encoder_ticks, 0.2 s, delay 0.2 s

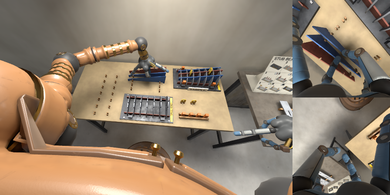R joints 106 84 -101 134 78 -86 15, 378 -517 247, 0 0 -100, 97 23 0, 14, tips 0 -17 179, 144 0 159, 0 17 179, -143 0 160. L joints 48 66 -96 94 72 -76 60, 699 176 112, 4 -20 -98, -98 -21 0, 13, tips 0 17 178, 146 0 157, 0 -16 179, -146 0 157. Torso joints 482. Base. Head 17 62. Camera 97 17 868, 45 14 -88, 29 -96 0
3259,3008,898,3575,2938,1071,2221,14,0,-17,179,144,0,159,0,17,179,-143,0,160,2596,2801,954,3121,2865,1188,2728,13,0,17,178,146,0,157,0,-16,179,-146,0,157,482,0,0,2048,2242,2749

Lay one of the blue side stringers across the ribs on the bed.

3259,3008,899,3576,2938,1071,2221,15,0,-18,179,147,0,156,0,17,179,-147,0,156,2597,2775,927,3092,2841,1226,2709,13,0,17,178,146,0,157,0,-16,178,-146,0,157,481,0,0,2048,2241,2749
